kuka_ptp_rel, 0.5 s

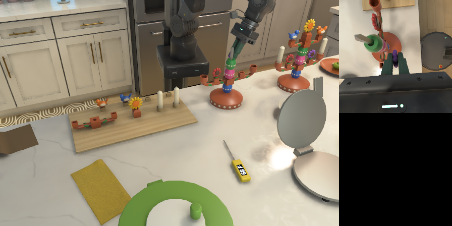R joints -30 29 85 -25 75 -63, 531 97 1095, 9 -42 -90, -98 -20 0, 11. Torso joints 488. Base. Camera 1571 -359 1613, -79 15 -59, 18 98 0

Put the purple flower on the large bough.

PTP_REL {A1 -0.71, A2 5.31, A3 -8.09, A4 0.40, A5 2.78, A6 -0.56}
GRIP(0.2)
